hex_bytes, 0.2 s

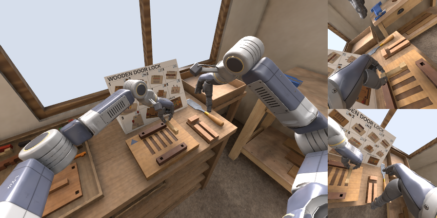R 153 328 446, 0 100 0, -17 0 99, 96, tips 15 -12 123, 21 106 124, 4 106 125, -13 107 122, -28 104 102. L 15 475 483, 8 100 -3, -81 5 -58, 3, tips 15 -35 124, 16 -61 125, 6 -45 63, -10 -42 56, -22 -41 51. Base. Head -10 40. Camera 579, 0 65 76, 100 0 0

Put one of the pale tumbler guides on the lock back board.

7E180C80D8008008000008008008008008008008008008008008008008008008008017E480B7F87FF7FFFFF8008008008008008008008008008008008008008008008067EC807800800
